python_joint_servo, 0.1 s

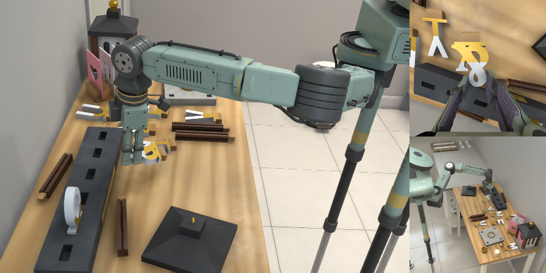R joints -61 109 94 92 -110 -81 -47, 769 115 884, 7 -6 -100, -30 95 -8, 33. Torso joints 609. Base. Camera 673 947 1489, -7 -83 -55, -100 4 7
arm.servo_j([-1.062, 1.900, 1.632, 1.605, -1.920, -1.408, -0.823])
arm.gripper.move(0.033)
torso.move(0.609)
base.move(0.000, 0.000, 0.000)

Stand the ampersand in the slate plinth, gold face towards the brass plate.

arm.servo_j([-1.156, 1.897, 1.582, 1.716, -1.826, -1.278, -0.826])
arm.gripper.move(0.024)
